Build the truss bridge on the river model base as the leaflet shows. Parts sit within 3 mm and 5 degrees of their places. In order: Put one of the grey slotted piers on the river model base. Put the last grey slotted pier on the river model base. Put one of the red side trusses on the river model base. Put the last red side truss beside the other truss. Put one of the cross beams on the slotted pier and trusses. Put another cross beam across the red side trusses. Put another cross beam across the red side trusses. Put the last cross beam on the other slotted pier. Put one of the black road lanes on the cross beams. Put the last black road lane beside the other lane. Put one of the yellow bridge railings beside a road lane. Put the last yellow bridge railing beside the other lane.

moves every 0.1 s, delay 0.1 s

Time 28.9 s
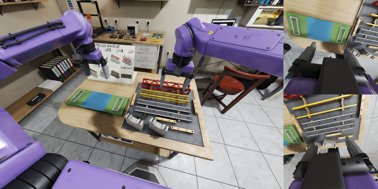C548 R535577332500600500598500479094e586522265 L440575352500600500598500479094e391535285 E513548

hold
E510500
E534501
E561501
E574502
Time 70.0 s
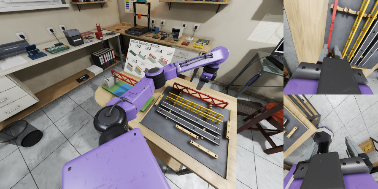C547 R605577213500600500547500412094e574531135 L595608365499600499444499417022e517571343 E562547

L507504501
hold
hold
hold
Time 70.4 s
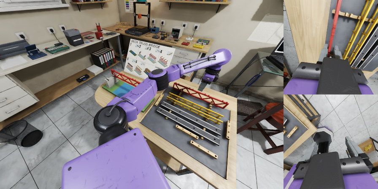C547 R605577213500600500547500412094e575531135 L597609365500600500444500417022e519571342 E562547

hold
L500500500
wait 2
L500506500
L500512500
L500519500
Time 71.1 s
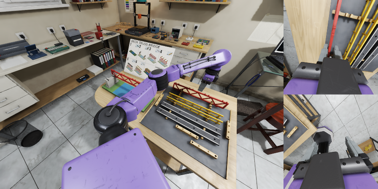C547 R605577213500600500547500412094e575531135 L598610365500600500444500417022e519572342 E562547

L500522500499500500500
L499521500
L499516500
L500510500e498508500
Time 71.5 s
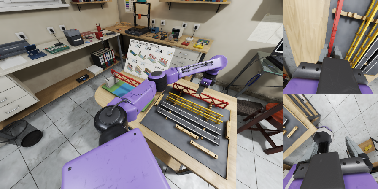C547 R605577213500600500547500412094e575531135 L597618365500600499444499417022e518575343 E562547

L500504500
hold
hold
L500500500500500500478
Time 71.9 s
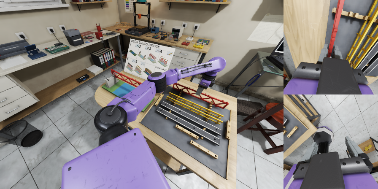C547 R605577213500600500547500412094e574531135 L598619365500600499444499417022e518576343 E562547

hold
hold
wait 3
L500490500
L499480498
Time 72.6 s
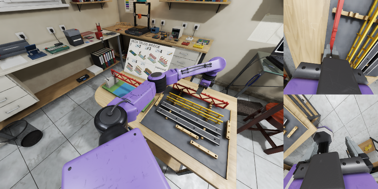C547 R605577213500600500547500412094e575531135 L598619365500600499443499417007e518576343 E562547

L495470487
L489466474
L480464463e478489515
L473464457e474487516
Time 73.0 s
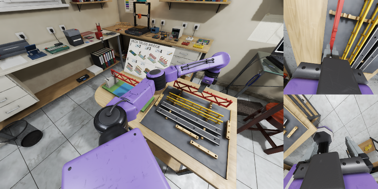C547 R605577213500600500547500412094e574531135 L595609360501600500444500417007e513571346 E562547

L466464456e471484516
L461466457e468480515
L456467461e467478513
L452469465e463480512
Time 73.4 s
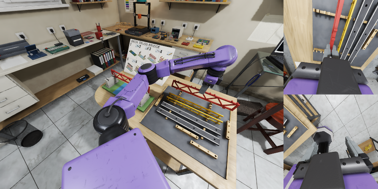C547 R605578213500600500547500412094e575531135 L583597344501600500444501417007e501566352 E562547

L447472470e459483511
L442476475e455485510
L438485480e451491509
L436496484e447498507
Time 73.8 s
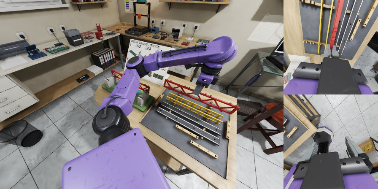C547 R605577213500600500547500412094e575531135 L564587334501600500444501417007e485560356 E562547

L435507490e443507505
L435513495
L434514500
L434511503
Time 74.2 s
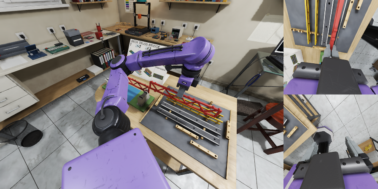C547 R605577213500600500547500412094e575531135 L541589330501600500444500417007e463564356 E562547

L433506507
L433502511
L434500515500499501500
L436499519e439521466
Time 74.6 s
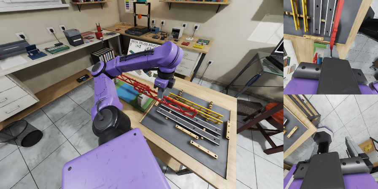C547 R605577213500600500547500412094e575531135 L517591333501600499444500417007e439572349 E562547

L437499522e439513457
L438497525e443503451
L439491528e450494449
Re500500501 L441485531e458485449
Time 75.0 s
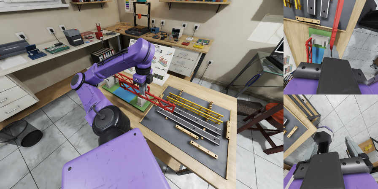C547 R606577213500600500547500412094e575531135 L494590341501600499444500417007e418575332 E562547

L444483534e468479453
L447485537e476481460
L451496541e484489470
L456510545e490501481
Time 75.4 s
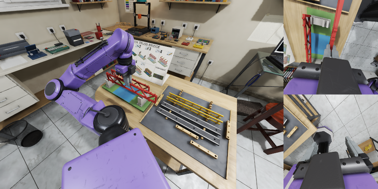C547 R606577213500600500547500412094e575531135 L475585353501600499444500417007e409569317 E562547

L467524544e496509493
L479531540e499512500
L490530529e500510503
L497524519
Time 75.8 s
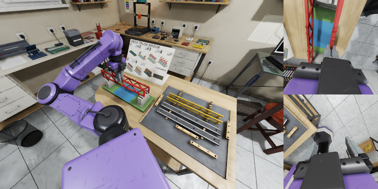C547 R606578213500600500547500412094e575531135 L464594367500600499444499417007e408573315 E562547

L500515510
L500508505
hold
hold
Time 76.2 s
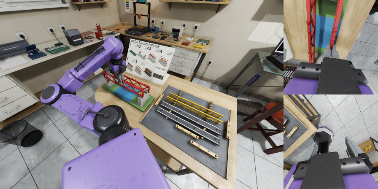C547 R605577213500600500547500412094e575531135 L463599371500600500444500417007e408575316 E562547

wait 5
L500500500
L500501500500501500500
L500503500
L500504500500502500500
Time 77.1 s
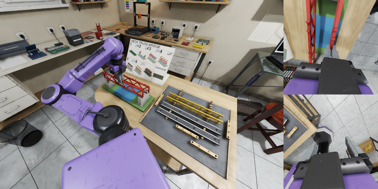C547 R605577213500600500547500412094e575531135 L463599371500600500444500417007e408575316 E562547

L500505499
L500505499
L501505500
L500505500
